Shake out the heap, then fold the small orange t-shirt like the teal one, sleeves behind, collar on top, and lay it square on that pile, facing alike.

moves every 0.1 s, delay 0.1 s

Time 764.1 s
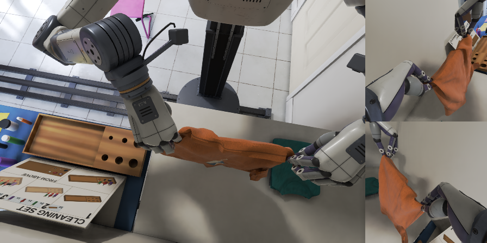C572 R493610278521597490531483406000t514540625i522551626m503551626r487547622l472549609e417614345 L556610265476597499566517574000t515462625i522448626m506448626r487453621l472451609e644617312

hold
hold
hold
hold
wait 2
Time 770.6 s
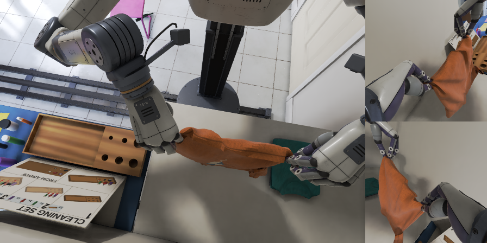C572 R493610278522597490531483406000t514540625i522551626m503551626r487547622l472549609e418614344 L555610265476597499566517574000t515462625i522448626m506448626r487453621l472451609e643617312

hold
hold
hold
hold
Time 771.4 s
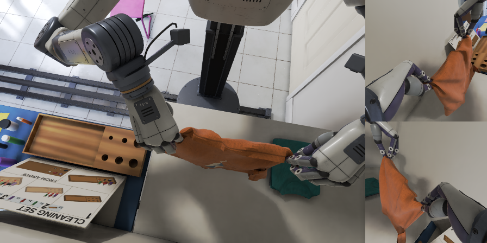C572 R493610278522597490531483406000t514540625i522551626m503551626r487547622l472549609e418614344 L555610265476597499566517574000t515462625i522448626m506448626r487453621l472451609e643617312

hold
hold
hold
hold
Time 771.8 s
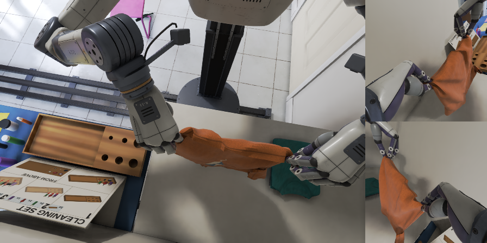C572 R493610278522597490531483406000t514540625i522551626m503551626r487547622l472549609e418614344 L555610265476597499566517574000t515462625i522448626m506448626r487453621l472451609e643617312

hold
hold
hold
hold
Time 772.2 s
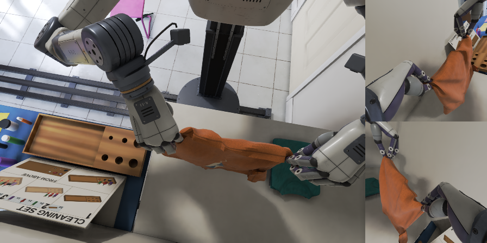C572 R493610278522597490531483406000t514540625i522551626m503551626r487547622l472549609e418614344 L555610265476597499566517574000t515462625i522448626m506448626r487453621l472451609e643617312

hold
hold
hold
hold
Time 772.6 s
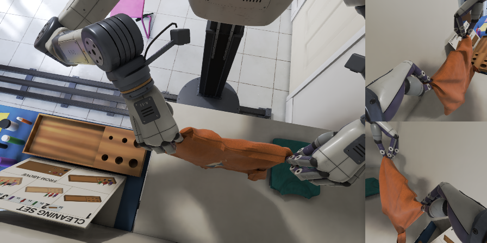C572 R493610278522597490531483406000t514540625i522551626m503551626r487547622l472549609e418614344 L555610265476597499566517574000t515462625i522448626m506448626r487453621l472451609e643617312

hold
hold
hold
hold
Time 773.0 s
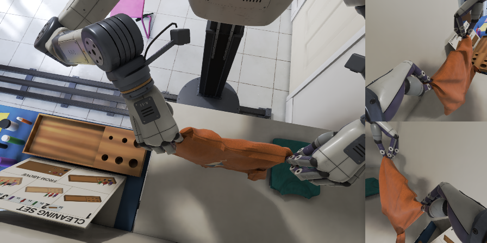C572 R493610278522597490531483406000t514540625i522551626m503551626r487547622l472549609e418614344 L555610265476597499566517574000t515462625i522448626m506448626r487453621l472451609e643617312

hold
hold
hold
R503500505501498500500 L503500505501501500500
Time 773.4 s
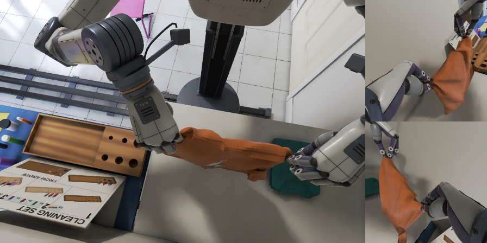C572 R493610278522597490531483406000t514540625i522551626m503551626r487547622l472549609e418614344 L555610265476597499566517574000t515462625i522448626m506448626r487453621l472451609e643617312

R506500510503497499500 L507500511503503500500
R510500517505495498500 L511501517505505499500
R513501522506494498500 L513502521506507499500
R515503525507493498500 L514502524507508499500
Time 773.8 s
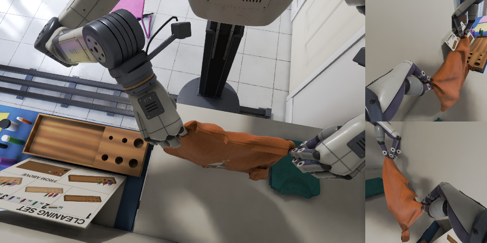C572 R497611284524597496536488408000t514541625i522551626m503551626r487547622l472549609e418615344 L559611271477597506570513570000t515462625i522448626m506448626r487453621l472451609e647616315

R515504526507493498500e500499500 L515504526508508499500
R514505525507493498500 L514505526508507499500
R512506525507493498500 L513506526507507498500
R511508525507493498500 L511506525507507498500
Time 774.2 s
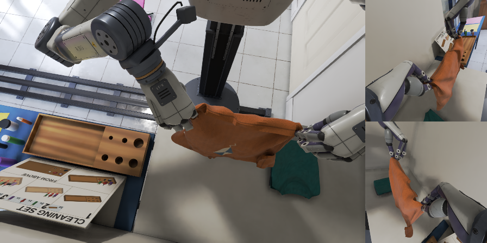C572 R503612294526596508544495411000t514541625i522551626m503551626r487547622l472549609e418615344 L564613282479596518577505564000t515462625i522448626m506448626r487453621l472451609e653614321

R510508525507493499500 L510508524507507499500
R510510525507493499500 L509511525507507499500
R510513525507493499500 L509514525506507499500e510501517
R509518526506493498500 L509518525506507498500e510502518
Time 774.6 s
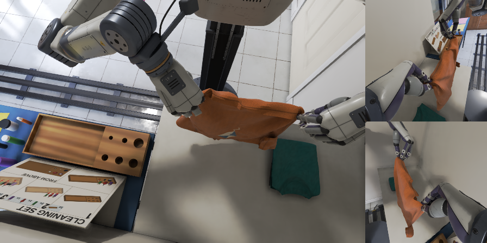C572 R507616305527595519552502415000t514541625i522551626m503551626r487547622l472549609e419617346 L568617292483595528582498557000t515462625i522448626m506448626r487453621l472451609e657613327

R507522524506493499500 L508521524506506498500e510502519
R505524519505495499500 L505523519505505499500
R501524512503497499500 L501524512503503499500
R493524507501499500500 L493524507501501500500
